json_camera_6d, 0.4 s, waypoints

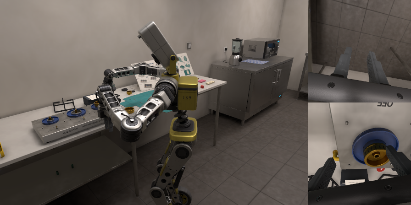R -373 -34 1634, -24 82 52, -56 32 -76, 96. L -239 137 1121, 3 93 37, 65 27 -71, 30. Base. Camera 702, -3 -93 -37
{"right": {"position": [-0.373, -0.034, 1.634], "rotation": [0.795, 0.472, -0.380, -0.558, 0.324, -0.764], "gripper": 0.096}, "left": {"position": [-0.239, 0.137, 1.121], "rotation": [0.761, -0.262, 0.594, 0.649, 0.269, -0.712], "gripper": 0.030}, "base": [0.000, 0.000, 0.000]}

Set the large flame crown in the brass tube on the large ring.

{"right": {"position": [-0.220, -0.006, 1.656], "rotation": [0.934, 0.154, -0.323, -0.357, 0.360, -0.862], "gripper": 0.096}, "left": {"position": [-0.239, 0.137, 1.121], "rotation": [0.761, -0.262, 0.594, 0.649, 0.269, -0.712], "gripper": 0.030}, "base": [0.000, 0.000, 0.000]}
